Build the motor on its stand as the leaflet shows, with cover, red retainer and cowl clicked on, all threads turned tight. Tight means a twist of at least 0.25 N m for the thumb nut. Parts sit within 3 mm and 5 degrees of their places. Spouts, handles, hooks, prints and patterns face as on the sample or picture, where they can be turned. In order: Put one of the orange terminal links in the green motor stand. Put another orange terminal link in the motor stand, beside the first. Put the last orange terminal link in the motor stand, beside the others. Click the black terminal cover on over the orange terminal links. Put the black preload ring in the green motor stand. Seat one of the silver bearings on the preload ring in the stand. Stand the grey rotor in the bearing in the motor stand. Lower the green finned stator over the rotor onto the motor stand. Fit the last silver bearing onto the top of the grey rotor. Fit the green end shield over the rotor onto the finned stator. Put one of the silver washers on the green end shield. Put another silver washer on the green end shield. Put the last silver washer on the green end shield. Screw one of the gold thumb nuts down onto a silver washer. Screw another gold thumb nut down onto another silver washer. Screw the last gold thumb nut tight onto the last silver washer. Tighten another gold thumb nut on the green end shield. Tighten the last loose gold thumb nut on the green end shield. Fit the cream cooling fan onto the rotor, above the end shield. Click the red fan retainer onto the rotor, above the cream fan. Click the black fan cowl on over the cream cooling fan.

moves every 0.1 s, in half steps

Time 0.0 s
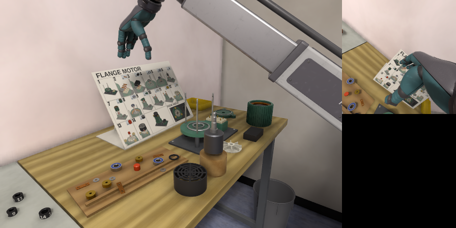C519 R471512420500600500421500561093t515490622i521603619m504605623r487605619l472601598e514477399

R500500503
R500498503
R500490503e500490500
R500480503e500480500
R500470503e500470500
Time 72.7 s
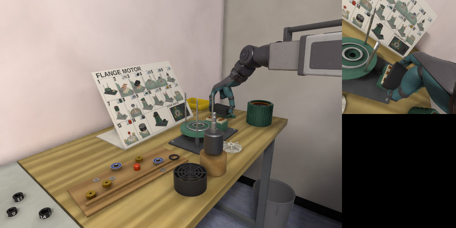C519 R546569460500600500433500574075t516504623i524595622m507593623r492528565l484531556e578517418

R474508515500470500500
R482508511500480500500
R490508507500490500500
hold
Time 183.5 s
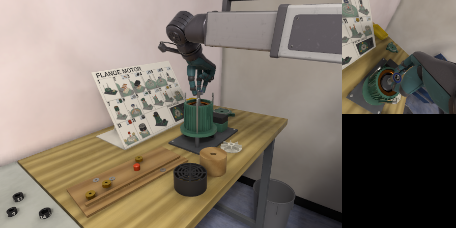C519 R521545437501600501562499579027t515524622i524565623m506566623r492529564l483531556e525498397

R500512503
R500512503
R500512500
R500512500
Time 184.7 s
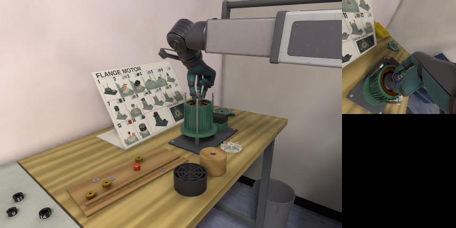C519 R521550437501600501562499579027t515524622i524565623m506566623r492529564l483531556e526502397

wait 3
Rt501510498i499496499m500495499
Rt500503500i500499500m500499500r500500499
Rt500499500i500501500m500501500r500500499
Rr499500500
Ri500501500m500501500r499500500
Rt500499500i500501500m500501500r500500499
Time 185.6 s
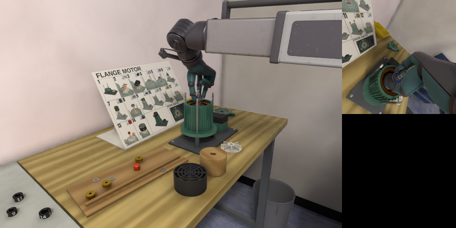C519 R521550438501600501562499579030t515522622i524566623m506568623r492529565l483531556e526502397

Rt500497500i500504500m500503500r500500499
Rt500495500i500507500m500506500r500500503l500500502
Rt500497500i500507500l499500509
Rt500501500r499501509l500500506
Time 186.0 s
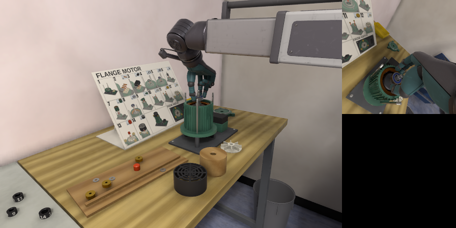C519 R521550438501600501562499579041t515518622i524573623m506573623r492529568l482531561e526502397

Rl500501509
Rt500503500l500501506
Rr500501503l500501505
Rr500501503
Rl500501502
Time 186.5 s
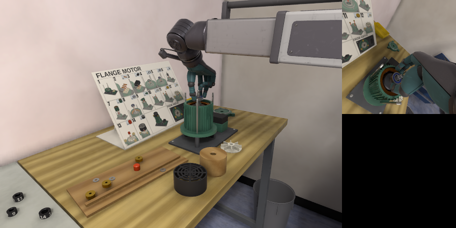C519 R521550438501600501562499579038t515521622i524574623m506574623r492531578l482532569e526502397

Rl500501502
Rl500501502
R499498502
R499490502
R500482500t500503500i500494500m500497500
R499488494t500506500i500491500m500494500
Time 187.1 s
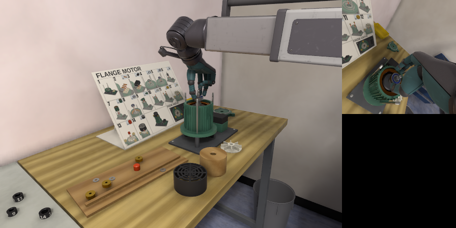C519 R521548438501600501562499579037t515522622i524573623m506573623r492531578l482532570e526500397

R499496492t500509500i500491500m500491500
R499500494t500505500i500492499m500494500
Rt500505500m500494500
Rt500505500
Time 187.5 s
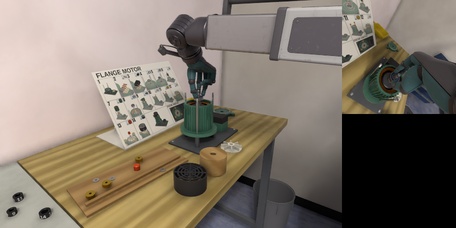C519 R521547436501600501562499579020t515529622i524562623m506565623r492531578l482532570e526499396

Rt500504499m500498499r500500499
Rt501506498i499498500m500496498r500499497l501499498
Rt501504498r500499496l501499496
R499502502t500505498i500497499m500495498r500499496
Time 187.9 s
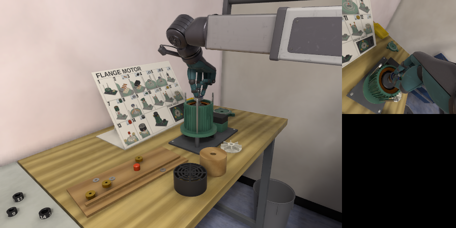C519 R521547436501600501562499579010t516535621i523560622m506561622r492530576l482532568e526500396

R499506502t500505498i500497499m500496499r500499496l501499496
R499510502t500505498i500496499r500499496l501500496
R500512500t500502499r500499496l501500496
R499516502t500503499r500499496l501500496
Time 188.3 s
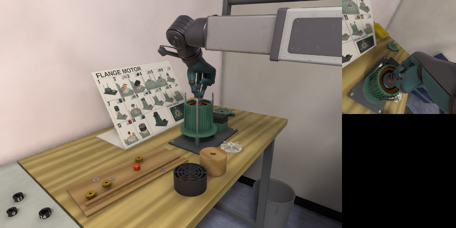C519 R521548436501600501562499579005t516538619i523558622m506558621r492529572l483531563e525500396

R499522502t500504499i499496499r500499496l501500496
R499524502t500505499m500499500r500499496l501500497
R499526502r500499496l500500497
R499528502m500499500r500500496
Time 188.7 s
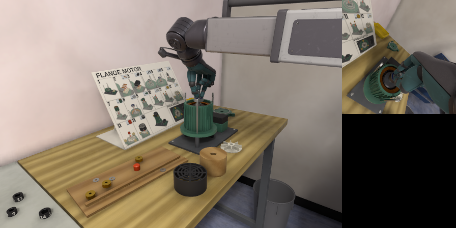C519 R520549436501600502562498579004t516539619i523558622m506557621r492528567l484531558e525501396

R499528502
R499528502
R499530502
R499534502r500501498
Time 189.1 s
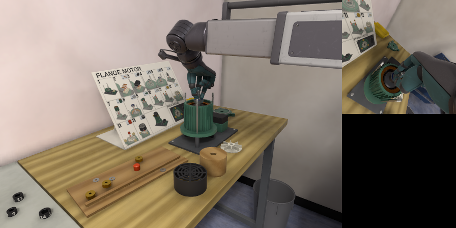C519 R520551436501600502562498579003t516539619i523558622m506556620r492528565l483531557e525503396

R499538502
R499502504500500500500
R499500502497500500500
hold
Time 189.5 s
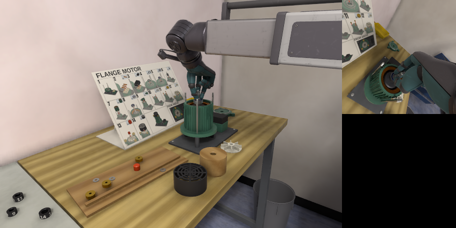C519 R520551436501600502562498579004t515539619i523559622m506557620r492529564l483531557e525502396

Rt501506499m500498500
R500504503500500500500t501506498
Ri499495499
R499504502t500502500i500497500m500500501r500500498l501500499
R500502500t500495502i500501500m500504502r499501500l501500502
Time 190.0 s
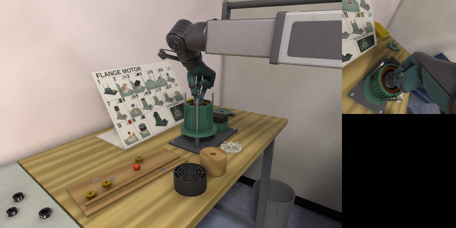C519 R520550436501600502562498579004t516538620i524559622m506556621r492529564l483531556e525502396

R500500500r499501505l500500507
R502500501r499501508l500500509
Rr500501507l500501509
Ri500502500m500502500r500502508l499502509
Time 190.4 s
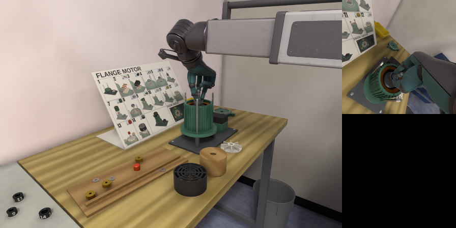C519 R521550436501600501562498579011t515534622i524560622m506560623r492530572l483531564e526502396

Rr500501504
Ri500502500r499501503l500501504
hold
hold
Ri500499500
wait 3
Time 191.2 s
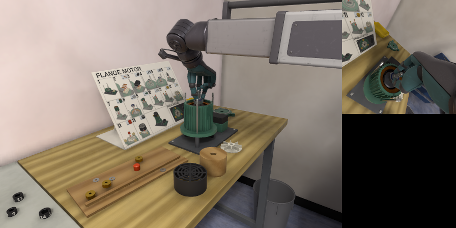C519 R521550436501600501562498579013t515534622i524561623m506562623r491532578l482532570e526502396

hold
R499508502
R499516502
R499520502
R499526502t500499501
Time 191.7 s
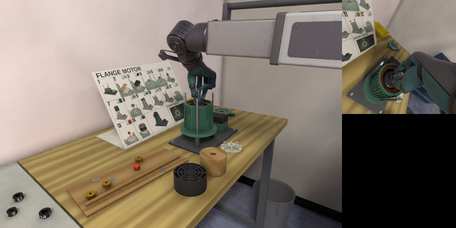C519 R521551436501600502562498579013t515534621i524561623m506561622r491532578l482532570e526503396

R499532502m500501501
R498538503i500499500m500503502
Rt500504499i500496499m500502501r500499498l501500499
Rt501508498i499494499m500500501r500499496l501499496
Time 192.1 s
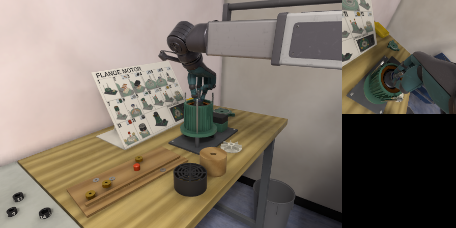C519 R521551436501600502562498579011t515534621i524562623m506559620r491531578l482532570e525504396

Rt501510497i499493498m500498500l502499496
Rr500499496l502499496
R500534503m500499501
R500526503t501506499i499495499m500502502l501500500
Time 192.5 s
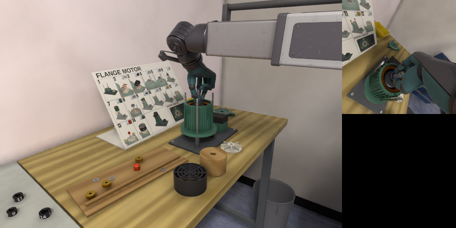C519 R521552436501600502562498579010t515535620i524562623m506558620r491530574l483531565e525504396

R500514503t501499501i499500500m501506503r500501502l500501502
R500492503t500495502i500503500m501508503r500501503l499502504
R502470501t500494502i500504500m501509503r500501503
R502450501t500495501r500500502
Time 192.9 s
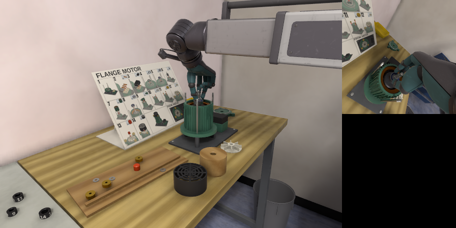C519 R521549436501600501562499579019t515531622i524565623m507565623r491531577l482532568e526501396

R501444498r500500501l500500502
R499452502l500500502
R499466502m500499500
R499482502
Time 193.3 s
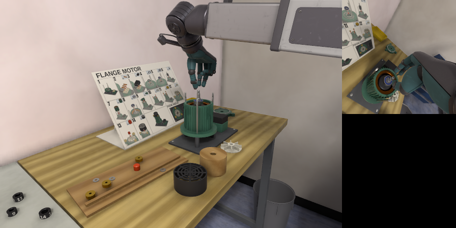C519 R521539436501600501562499579023t515529622i524566623m507567623r491531578l482532570e526492396

hold
R500500503
hold
hold
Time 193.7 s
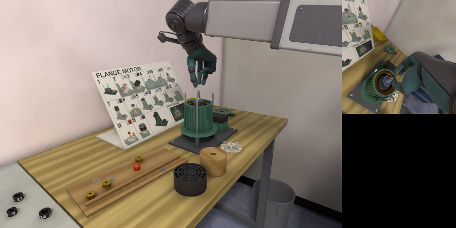C519 R521538436501600501562498579022t515529622i524566623m507566623r491531578l482532570e526492396

Rt500493502i501511500m500505500r500501501
Rt499471503i500533496m500522500r498509516l500502506
Rt500449494i499547488m499546493r495540535l494521527
Rt500447483i498549477m498555482r496574530l488557530
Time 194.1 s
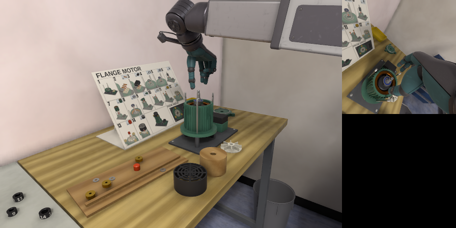C519 R521538436501600501562498579079t514500625i524598619m507590623r489544598l480537581e526492396

Rt500463481i497531481m497538484r498588502l487581503
Ri498516487l491565483
Rt500494493m499508493r501528486l498535477
Rr501508494l501512487
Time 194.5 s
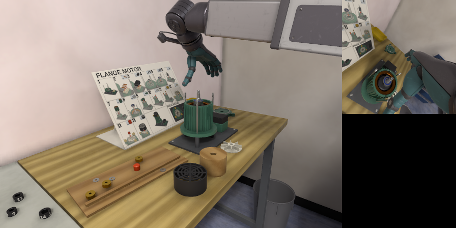C519 R521538436501600501562498579093t514464606i521630599m504629606r487630601l467619583e526492396

R500502503t500501500i500498502m500498502r500499502l502501499
R502504514t500505503i500494505m500492507r500494506l503495506
R504506531t500509506i500491508m500489510r500490508l503492509
R509510557t500509508i500490509m500489509r500489508l502492509
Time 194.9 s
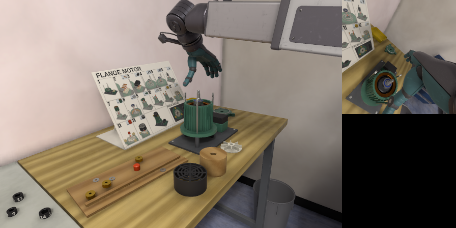C519 R521539439501600501562499579093t515468608i521625604m504623611r487625606l470617585e526492399

R514516581t500511508i500489509m500489508r500489508l501491508
R518520599499498502500t500511507i500489508m500495504r500490508l500495504
R519522604t500510505i500494504m500495503r500497503l500496503
R519524607i500495503m500497502r500496502l500497502
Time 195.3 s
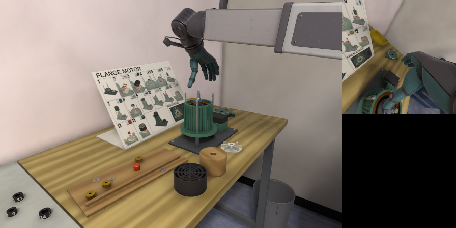C519 R525542458500600500561500579093t515481618i521612614m504614618r488614615l471609593e528495416

R520524606t500499501i500498501m500498501
R525530599t500492496
R534536591500498500500t500496497i500499500m500499500
R546546582t500501499i500499501
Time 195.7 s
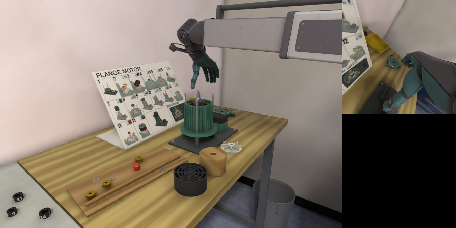C519 R530549479500600499561500579093t515478617i521610615m504611619r488611616l471607594e532500435

R556554575t500504501
R561558569t500504502i500501500m500501500
R563560565502498501500t500505501i500498501m500499501
R563560565t500501500i500499500m500500501
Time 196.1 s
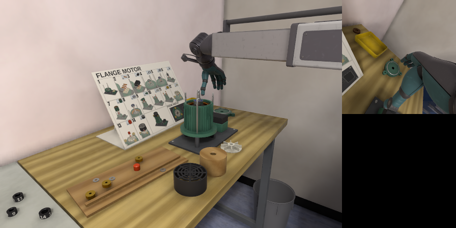C519 R542561494500600499560501580093t515484619i521609616m504611619r488611616l471607594e542510449

R562562564t500501500
R559558562i500501500
R553552555i500501500
R540540540500498500500
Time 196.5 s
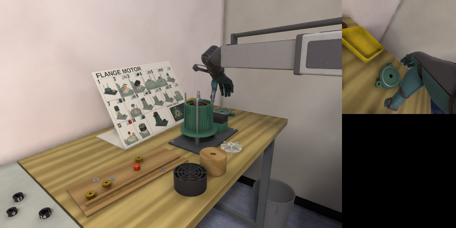C519 R555573507500600499560501580093t515485619i521609616m504611620r488611616l471607594e553521461

R525526526
R512512511
hold
hold
